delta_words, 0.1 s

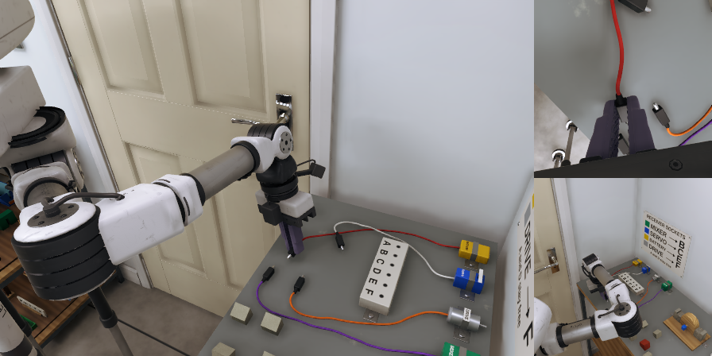R 20 567 553, 17 97 -17, 67 -24 -70, 11. Base. Camera 608, -4 59 81, 100 6 0

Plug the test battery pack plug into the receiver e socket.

R right 7 up 5 near 21 tipaway 2 cw 6 tipright 8 close 11 B500500500
